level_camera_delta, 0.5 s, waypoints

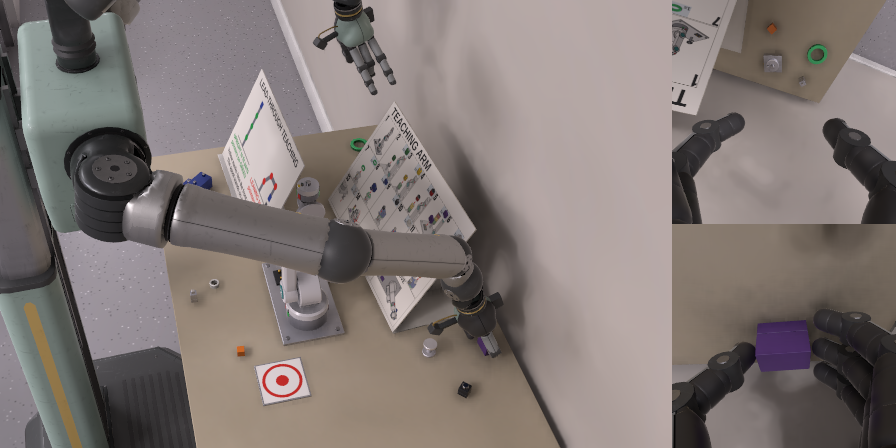R 346 1404 1078, 35 93 13, -33 -1 94, 41, tips 0 -30 144, 23 30 147, 0 29 147, -23 30 146. L 83 1114 1614, 18 98 11, -52 0 86, 59, tips 0 39 145, 23 -98 133, 0 -37 146, -23 -103 129. Base. Camera 1432, 2 71 71, 100 -3 0

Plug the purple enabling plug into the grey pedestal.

R500500500500500500495t500501501i500490500m500497499r500492500 L500500500500500500501t500500500i500496496m500500500r500501501 B500500500
